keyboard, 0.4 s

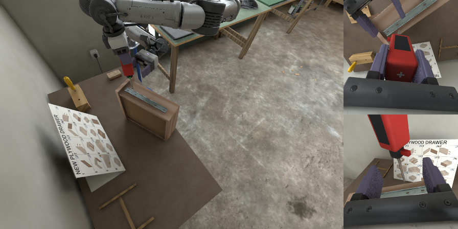R -134 508 555, -55 6 -83, -84 0 55, 71. L -155 401 509, 16 99 5, 26 1 -97, 42. Base. Camera 1700, 4 85 53, 100 -5 0

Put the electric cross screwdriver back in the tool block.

R> d5 r43 s6 k5 q6 j3 z5 L> d5 r2 s11 e33 x10
